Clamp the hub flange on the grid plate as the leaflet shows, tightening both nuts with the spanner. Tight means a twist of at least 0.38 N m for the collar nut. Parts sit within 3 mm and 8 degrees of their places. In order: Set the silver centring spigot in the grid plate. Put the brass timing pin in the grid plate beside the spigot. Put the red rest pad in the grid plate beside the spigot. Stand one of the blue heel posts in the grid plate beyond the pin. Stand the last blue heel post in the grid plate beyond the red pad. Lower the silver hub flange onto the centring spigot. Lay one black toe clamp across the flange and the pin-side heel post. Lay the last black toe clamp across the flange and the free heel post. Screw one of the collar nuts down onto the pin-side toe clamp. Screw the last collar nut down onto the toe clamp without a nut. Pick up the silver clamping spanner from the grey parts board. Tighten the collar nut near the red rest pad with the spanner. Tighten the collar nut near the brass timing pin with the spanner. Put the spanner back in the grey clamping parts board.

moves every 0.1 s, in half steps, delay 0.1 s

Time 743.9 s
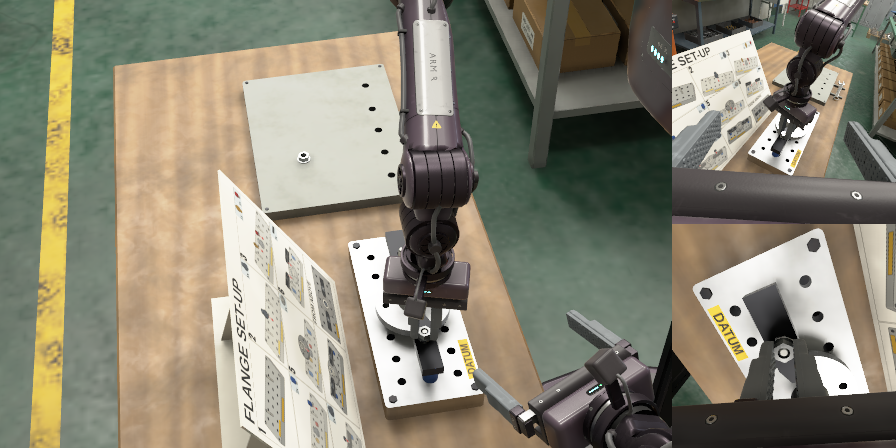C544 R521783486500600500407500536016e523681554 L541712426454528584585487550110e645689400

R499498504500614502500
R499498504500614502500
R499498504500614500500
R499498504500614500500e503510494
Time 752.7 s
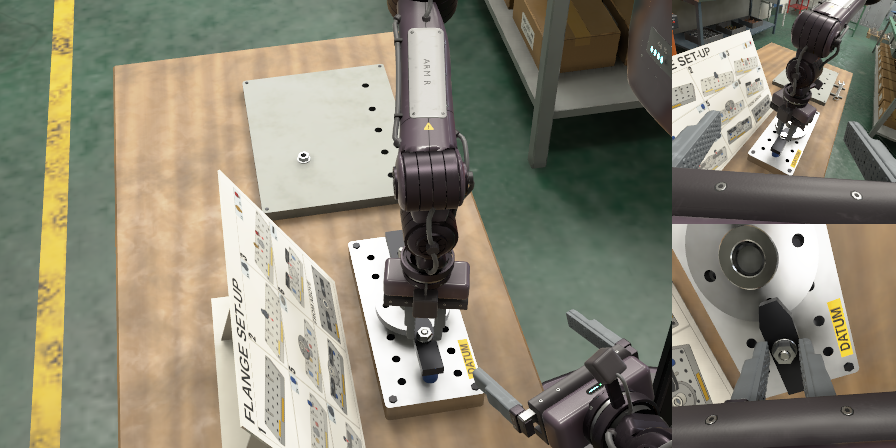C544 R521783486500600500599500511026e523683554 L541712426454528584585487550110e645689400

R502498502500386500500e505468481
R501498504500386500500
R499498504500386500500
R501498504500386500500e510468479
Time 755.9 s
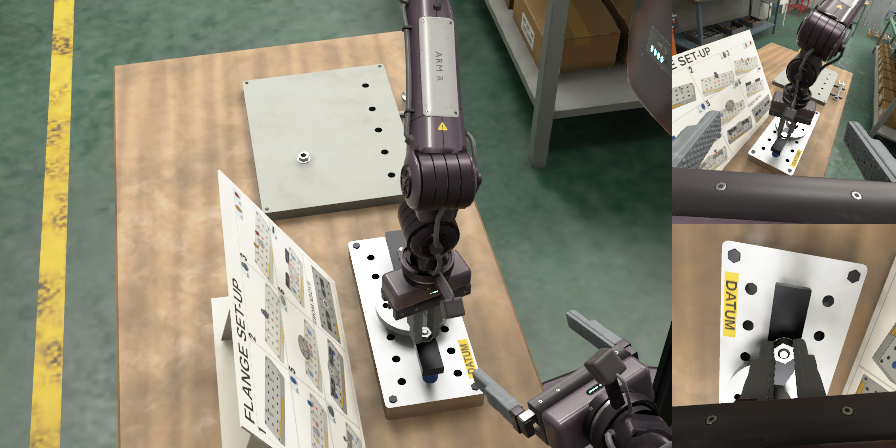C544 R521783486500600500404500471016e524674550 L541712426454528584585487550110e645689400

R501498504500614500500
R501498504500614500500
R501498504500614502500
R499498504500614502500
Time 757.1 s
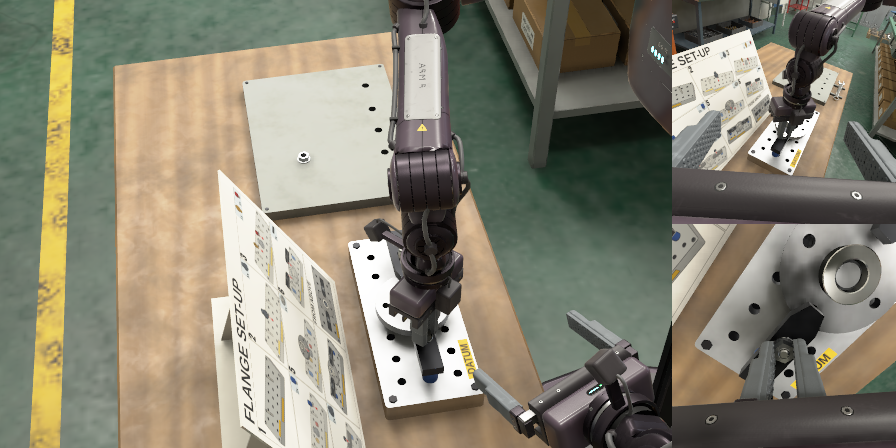C544 R521783486500600500576500565016e524689556 L541712426454528584585487550110e645689400

R501498506502614500500e503500492
R501498506502614500500e503502494
R501498506500614500500e501500492
R501498506500614500500e502498490
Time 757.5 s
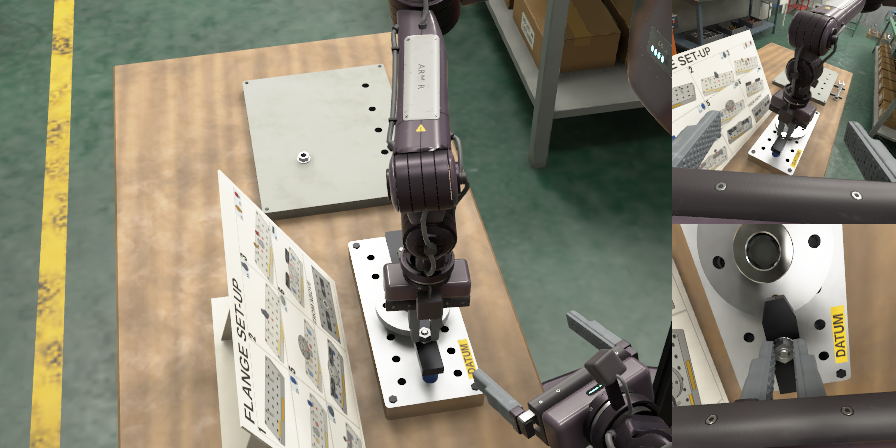C544 R521783486500600500600500494016e523689556 L541712426454528584585487550110e645689400

R501498506502606500510e504500490
R501498506502566500500
R501498504500524500500
hold
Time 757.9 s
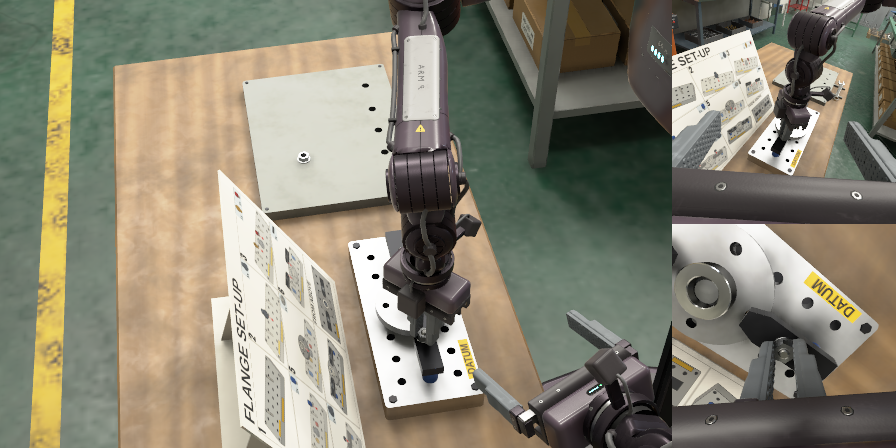C544 R521783486500600500577500436019e524690556 L541712426454528584585487550110e645689400

R501498504
hold
R502498500500490500500
R502498500500450500500e500480486
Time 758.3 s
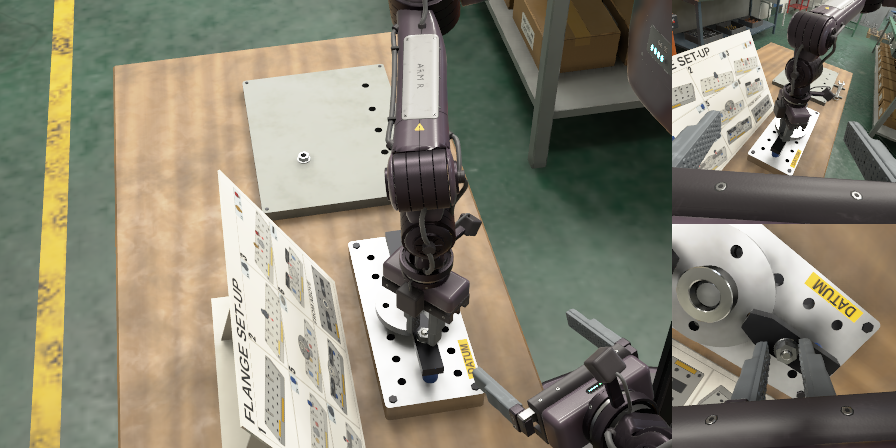C544 R520783487500600500578500437026e524690556 L541712426454528584585487550110e645689400

R502498502500408500500
R501498504500390500500
R503498505500386500500
R502498502500386500500e505468485
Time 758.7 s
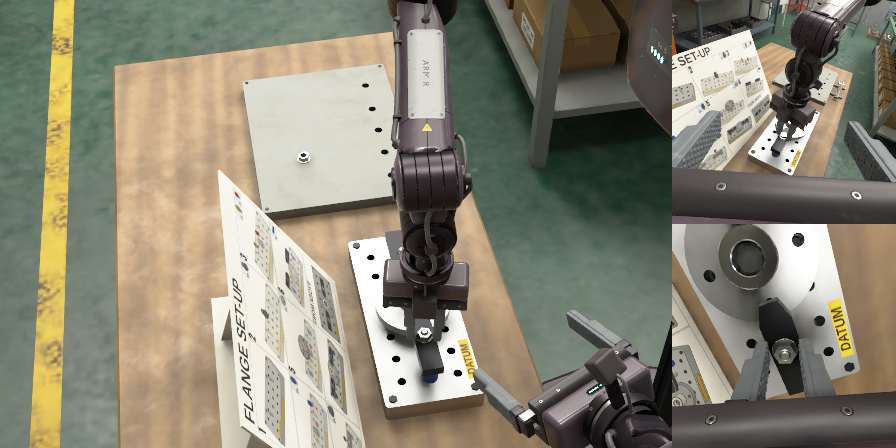C544 R521783487500600500600500500026e523685555 L541712426454528584585487550110e645689400

R502498502500386500500
R502498502500386500500
R502500502500386500500e506468479
R500498502500386500500
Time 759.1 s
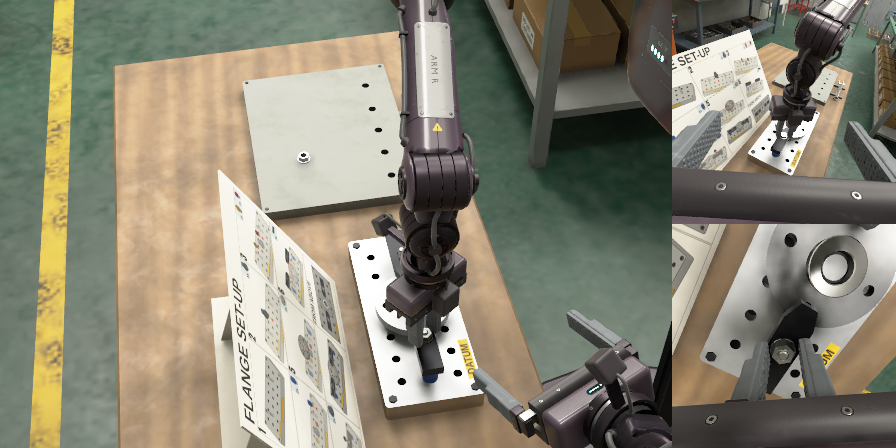C544 R521783486500600500555500583026e524676551 L541712426454528584585487550110e645689400

R501498504500386500500
R501498504498386500500e512464480
R501498504500386500500e509478483
R502498502500386500500e503498492
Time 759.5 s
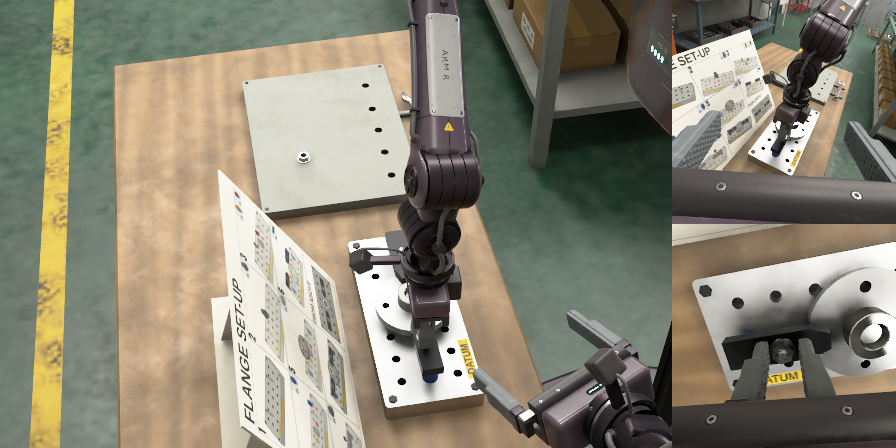C544 R521783486499600500472500596026e526669547 L541712426454528584585487550110e645689400

R502500502500386498500e500504498
R499500504500386500500e503502494
R501498504500386500500e503498494
R502498502500384500500e500502498
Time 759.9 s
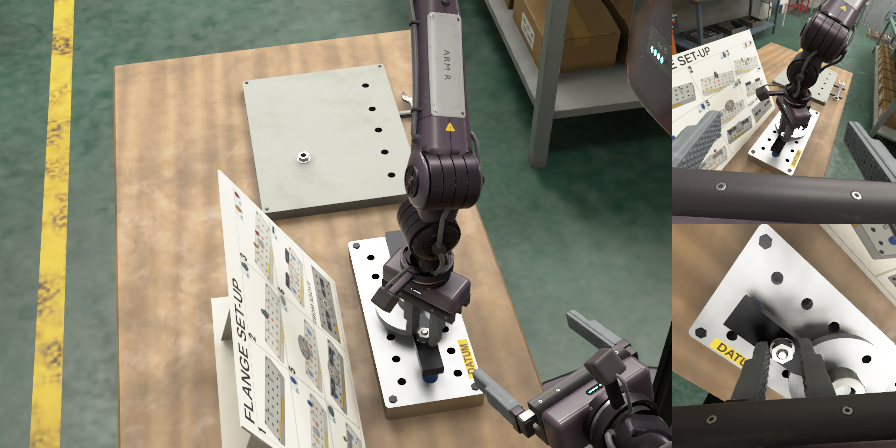C544 R520783486500600500413500550026e526669547 L541712426454528584585487550110e645689400

R502498502500384500500e501506496
R502498502500386500500e500502498
R502498502500386498500e500502498
R501500504500386498500e500504498
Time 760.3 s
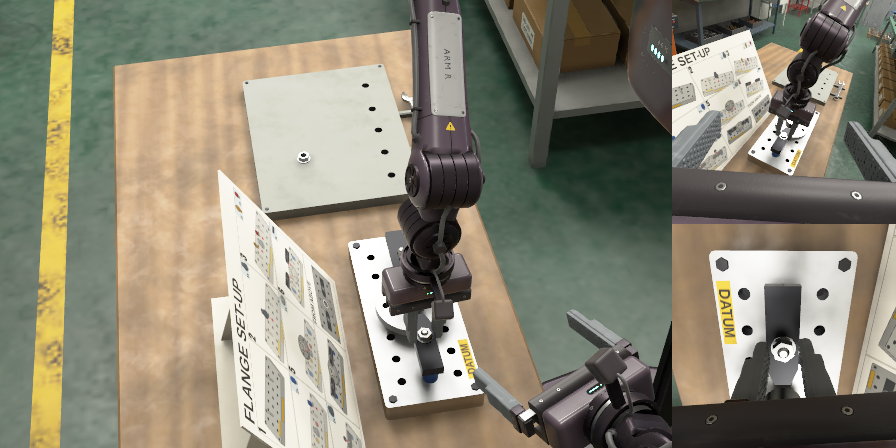C544 R521783486500600500406500465026e526669547 L541712426454528584585487550110e645689400

R500498502500386500500e500502498
R501500504500386500500
R502498502500394500474
R502496502500434500500
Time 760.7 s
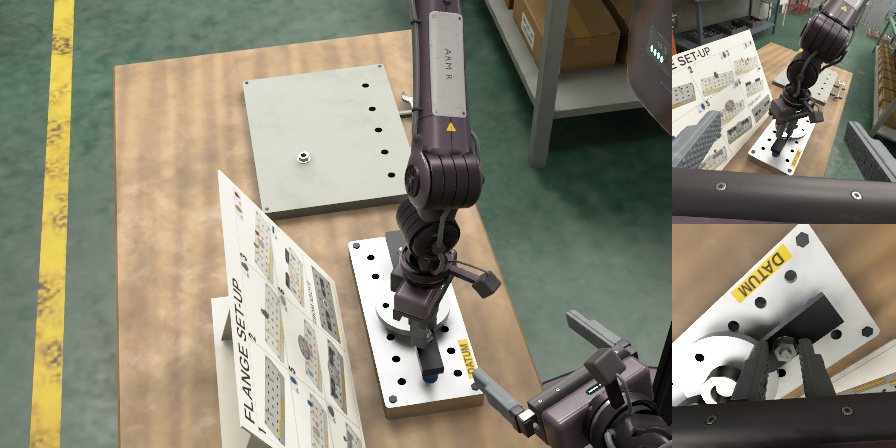C544 R521783486500600500474500403026e527666545 L541712426454528584585487550110e645689400

R502498502500478500500
hold
hold
hold
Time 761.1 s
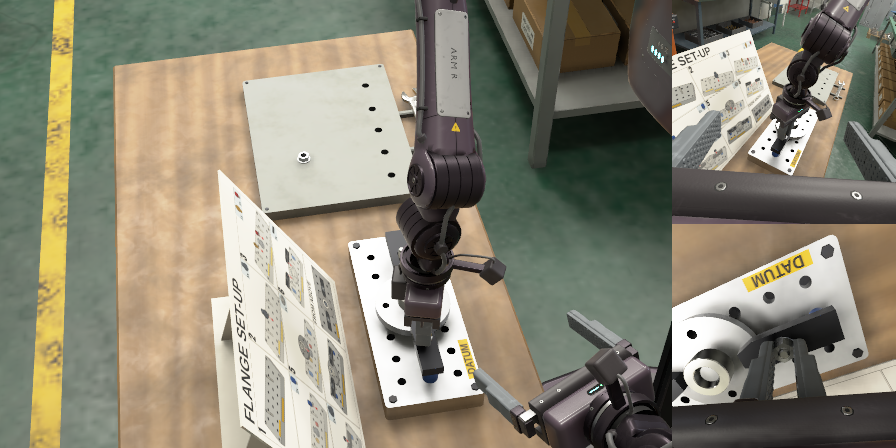C544 R521783486500600500484500401016e528665545 L541712426454528584585487550110e645689400

R501500506500500500500
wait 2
R501500504500548500500
R501500504500598500500
R501500504500614500500
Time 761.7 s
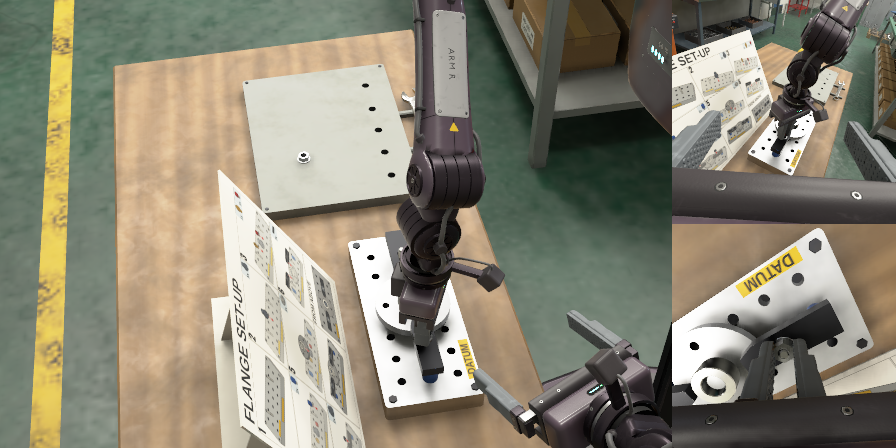C544 R521783486500600500460500408016e527666546 L541712426454528584585487550110e645689400

R501500504500614500500
R501500504500616500500
R501500504500616500500
R501500504500614502500
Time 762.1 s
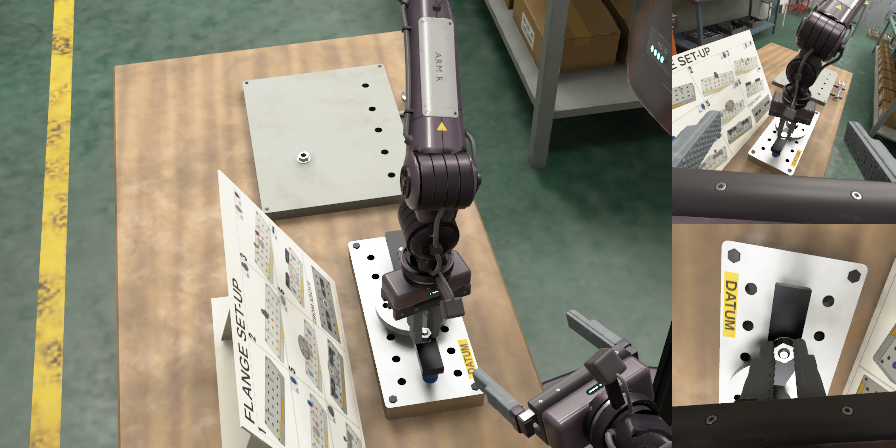C544 R521783486500600500404500472016e524674550 L541712426454528584585487550110e645689400

R501500504500614502500
R501500504500614500500
R501500504500614500500
R499500504500614502500
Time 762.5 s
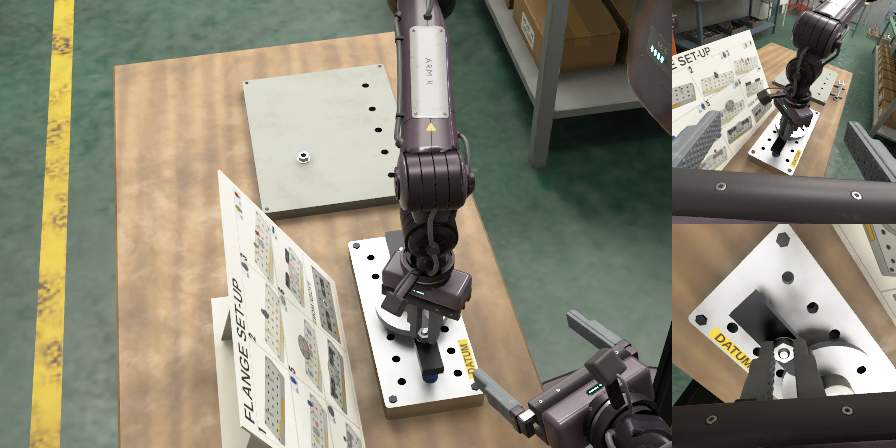C544 R521783486500600500423500564016e523684554 L541712426454528584585487550110e645689400

R499500504500616502500
R499500504500614500500e504526501
R499500504500614500500e503508494
R499500504500614500500e503504494
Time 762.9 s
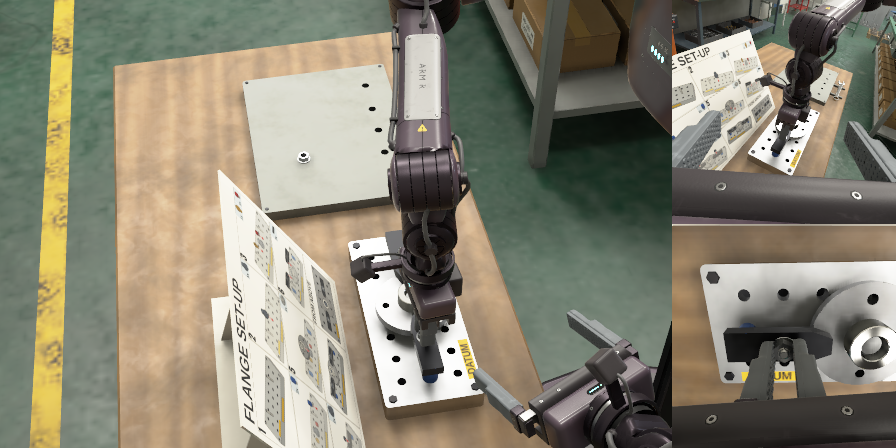C544 R521783486500600500488500599016e523689556 L541712426454528584585487550110e645689400

R499500504500614500500e503504494
R499500504500616500500e503502494
R499500504500616500500e502500490
R499500506500614500500e501498492
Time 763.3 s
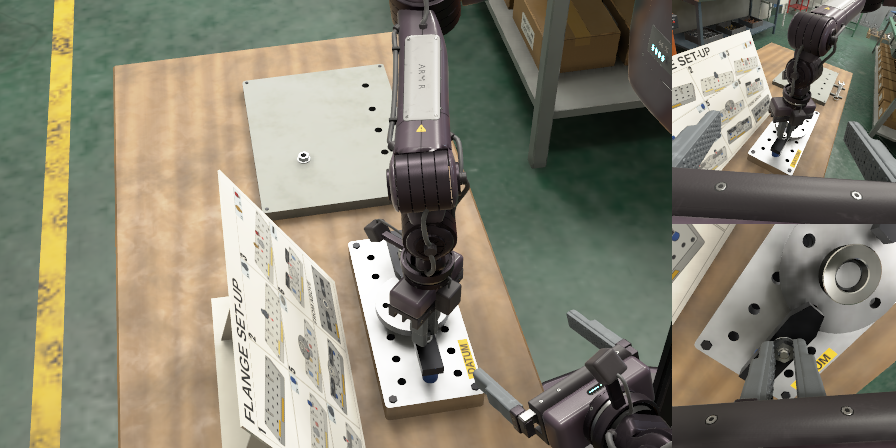C544 R521783486500600500576500564016e524689556 L541712426454528584585487550110e645689400

R501500506500614500500e501504492
R501500506502614500500e503500492
R501500506502614500500e503502492
R501500506500614500500e503504494
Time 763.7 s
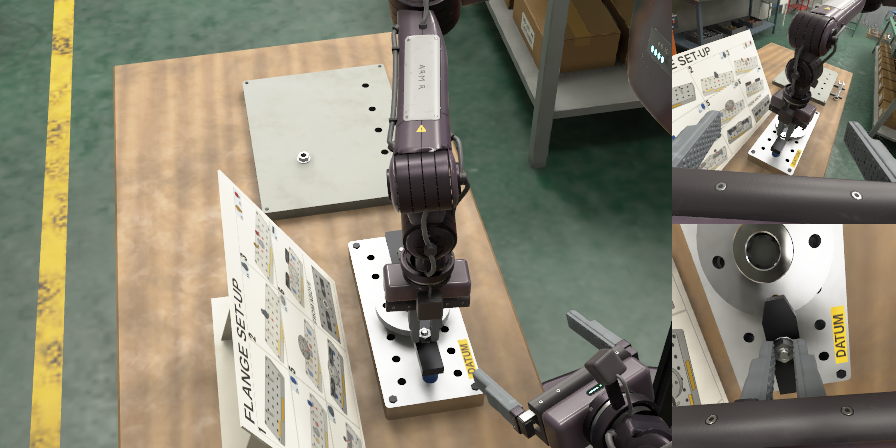C544 R521784486500600500600500494016e524689556 L541712426454528584585487550110e645689400

R501500506500606500510e502502490
R501500506500566500500
R501500506500524500500
hold
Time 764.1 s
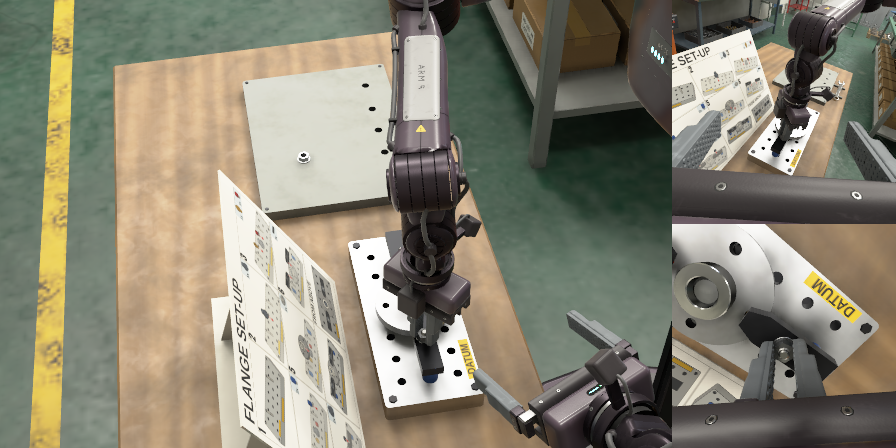C544 R521784486500600500577500437017e523690556 L541712426454528584585487550110e645690400

R502498502
hold
hold
hold
